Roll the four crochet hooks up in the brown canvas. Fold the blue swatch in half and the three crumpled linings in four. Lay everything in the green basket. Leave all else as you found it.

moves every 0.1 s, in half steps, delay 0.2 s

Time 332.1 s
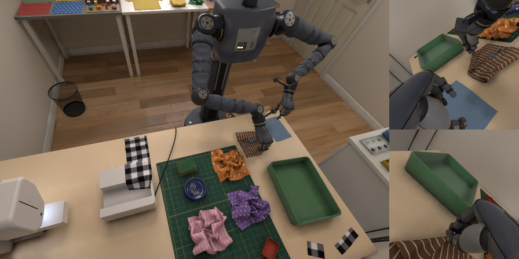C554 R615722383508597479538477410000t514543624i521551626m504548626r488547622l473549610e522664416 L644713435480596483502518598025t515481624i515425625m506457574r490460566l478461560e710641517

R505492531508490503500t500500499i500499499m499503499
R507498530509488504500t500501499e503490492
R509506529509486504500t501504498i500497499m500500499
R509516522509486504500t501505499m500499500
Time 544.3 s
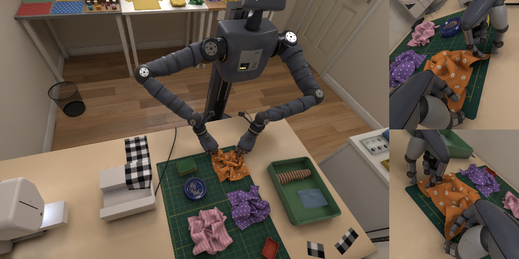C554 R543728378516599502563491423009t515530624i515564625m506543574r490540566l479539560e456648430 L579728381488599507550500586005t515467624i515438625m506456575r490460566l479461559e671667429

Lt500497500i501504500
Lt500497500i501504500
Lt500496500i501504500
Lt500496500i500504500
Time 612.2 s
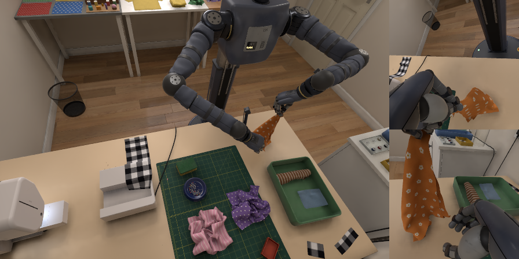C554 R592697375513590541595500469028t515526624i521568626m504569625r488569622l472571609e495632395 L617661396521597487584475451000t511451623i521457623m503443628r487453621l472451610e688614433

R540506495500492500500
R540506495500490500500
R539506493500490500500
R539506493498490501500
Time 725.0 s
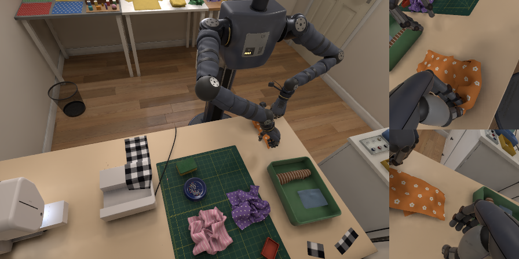C554 R615711387485599500599515495034t515522625i521571625m504572625r488572622l473574609e528622383 L635721441494597525527477594000t515462625i522448626m504448626r487453622l472451609e712646491

R534534509490494519500
R526540507489494517500e558528512
R518544504491494514500e541542515
R505542502496496509500e520540512
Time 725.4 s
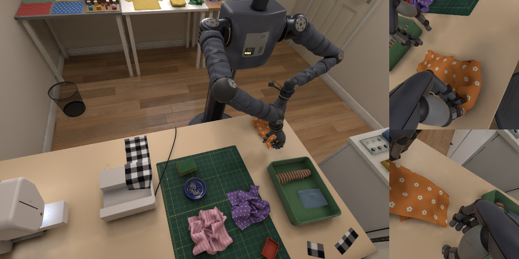C554 R622718388473596492596527498034t515522625i521571625m504572625r488572622l473574609e543626385 L635721441494597525527477594000t515462625i522448626m504448626r487453622l472451609e712646491

R500536500e514528509
R500526500
R500518500
hold
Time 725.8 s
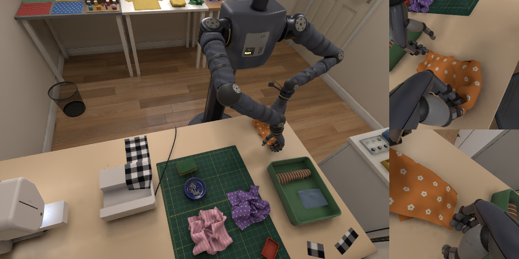C554 R623726388469595490595531499034t515522625i521571625m504572625r488572622l473574609e546632387 L635721441494597525527477594000t515462625i522448626m504448626r487453622l472451609e712646491

hold
hold
R497500499
R495500498
R489500497i500501500
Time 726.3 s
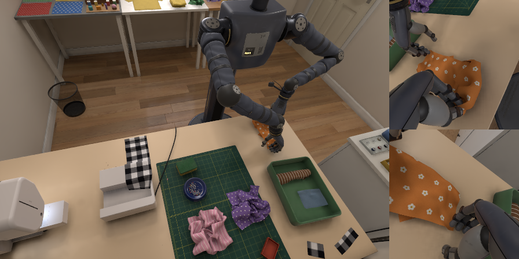C554 R623727388469595490595531499034t515522625i521571625m504572625r488572622l473574609e546633387 L635721441494597525527477594000t515462625i522448626m504448626r487453622l472451609e712646491

R484500495
R478500493
R477500491
R477500491
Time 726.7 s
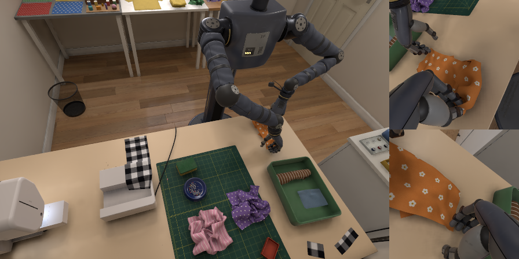C554 R620727387469595490595531499034t515522625i521572625m504572625r488572622l473574609e543632387 L635721441494597525527477594000t515462625i522448626m504448626r487453622l472451609e712646491

R476502492e474506498
R475500491e468512499
R475500491e470512500
R477500490
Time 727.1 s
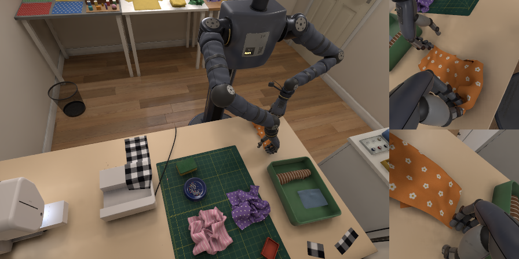C554 R615727386469595490595531499034t515522625i521572625m504572625r488572622l473574609e538633386 L635721441494597525527478594000t515462625i522448626m504448626r487453622l472451609e712646491

R477500491
R477500491i500499500
R476500492
R478500493
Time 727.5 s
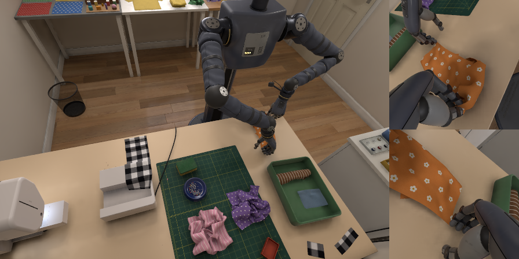C554 R610727384469595490595531499034t515522625i521572625m504572625r488572622l473574609e532634386 L635721441494597525527477594000t515462625i522448626m504448626r487453622l472451609e712646491

R483500493
R488500495
R492500497
hold
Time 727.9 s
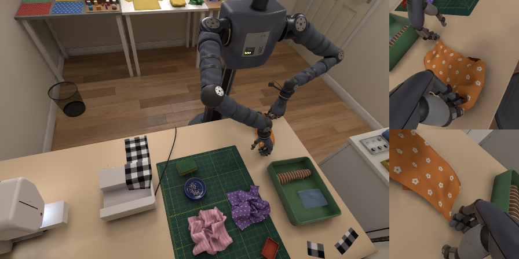C554 R606727382469595490595531499034t515522625i521571625m504572625r488572622l473574609e529633386 L635721441494597525527477594000t515462625i522448626m504448626r487453622l472451609e712646491

hold
R500500500
hold
Rt500504500i500497500m500496500r500496500l500496500
R500496500501504497500t500506499i500498500m500499500
R500492500502508495500t501513497i500494499m500497499
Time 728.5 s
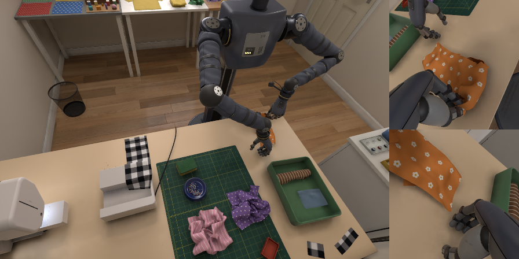C554 R605727382469595490595531499033t515523625i521570625m504571625r488571622l473574609e529633386 L635721441494597525527477594000t515462625i522448626m504448626r487453622l472451609e712646491

R501488502505514493500t500501500i500498500m500498500
R504484503506520490500t500504499i500498499
R505480504509524486500t499495502i500501501
R505478506510528484500
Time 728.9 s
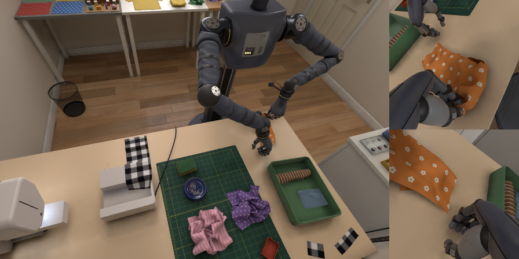C554 R606724382474596496596526490022t516529624i521566625m504568625r488568622l472570609e525633386 L635721441494597525527477594000t515462625i522448626m504448626r487453622l472451609e712646491

R505480506510530484500
R506484508510530484500
R506488508509530482500
R506492508510530484500e473520509
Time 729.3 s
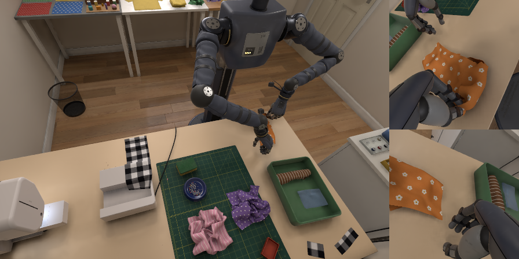C554 R608720384486599507595516471026t515526625i521567626m504567625r488568622l472570609e518636387 L635721441494597525527477594000t515462625i522448626m504448626r487453622l472451609e712646491

R511496512505532488500e485524510
R512500514499534494500
R516502519495534498500
R518502522494534501500
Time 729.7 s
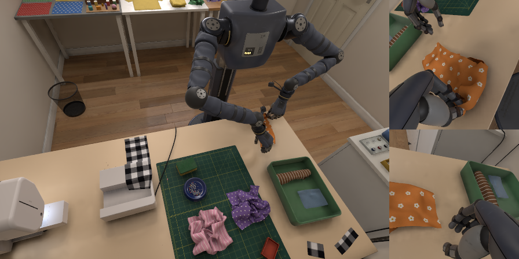C554 R610719387497599512586509450026t515526625i521567626m504567625r488568622l472570609e515641389 L635721441494597525527477594000t515462625i522448626m504448626r487453622l472451609e712646491

R519502524494536501500
R521502523492536502500
R521502523492536502500
R518504522494536501500e540532513
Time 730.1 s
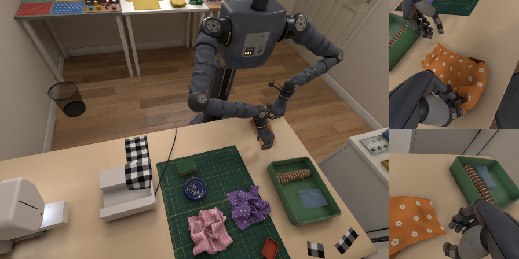C554 R614720390499600509572507431026t515526625i521567626m504567625r488568622l472570609e517648392 L635721441494597525527477594000t515462625i522448626m504448626r487453622l472451609e712646491

R517506520494534501500e541530515
R514508518494534501500e541530517
R509510513492534502500
R506514508492532502500
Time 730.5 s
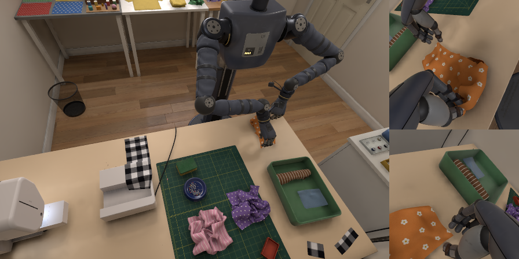C554 R618721395500600504549503413026t515526625i521567626m504567625r488568622l472570609e528657396 L635721441494597525527477594000t515462625i522448626m504448626r487453622l472451609e712646491

R503522505496520500500
R501530502
R500526500
R499518498
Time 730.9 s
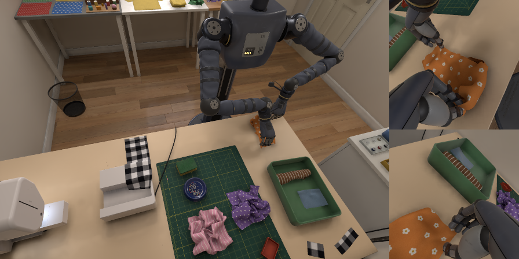C554 R619725396500600500535500406026t515526625i521567626m504567625r488568622l472570609e532663400 L635721441494597525527477594000t515462625i522448626m504448626r487453622l472451609e712646491

R498510501
hold
R500500500
hold
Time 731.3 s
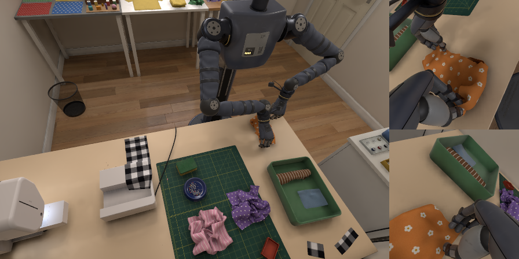C554 R619728396500600500535500406026t515526625i521567626m504567625r488568622l472570609e532664400 L635721441494597525527477594000t515462625i522448626m504448626r487453622l472451609e712646491

hold
R500504500
R500506500
R500508500
hold
R498506501t500500499
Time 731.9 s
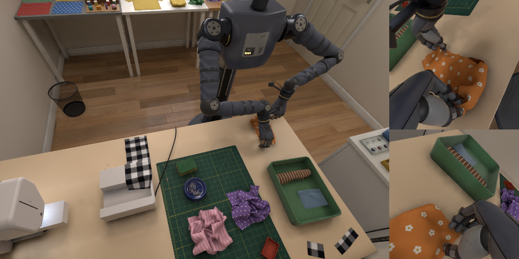C554 R619729396500600500535500406026t515526625i521567626m504567625r488568622l472570609e533664401 L635721441494597525527477594000t515462625i522448626m504448626r487453622l472451609e712646491

hold
hold
Ri500501500
R498506501t501501500
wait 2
Rt500504500i500495500m500495500r500495500l500495500
hold
Ri500495500r500495500l500495500
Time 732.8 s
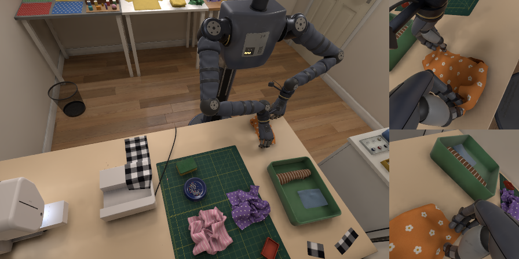C554 R619729396500600500535500406026t515526624i521567625m504567625r488568622l472570609e533664401 L635721441494597525527478594000t515462625i522448626m504448626r487453622l472451609e712646491

Rt500503500i500494500m500495500r500495500l500495500
Rt500503500i500495500r500495500
Rt500503500i500494500m500495500r500495500l500495500
R498504501t500504500i500494499m500495500r500495500l500496500
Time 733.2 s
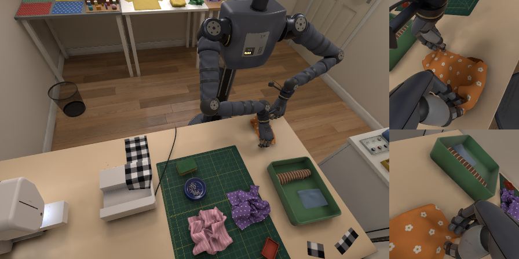C554 R619729396500600500535499406016t515530624i521561626m504561625r488561622l472563609e533664401 L635721441494597525527478594000t515462625i522448626m504448626r487453622l472451609e712646491

Ri500494500m500495500r500495500l500496500
R497506499t500504500i500494500m500495500r500495500l500496500
Rt500504500i500495500m500495500r500495500l500495500
Rt500505500i500494499m500495500r500495500l500495500
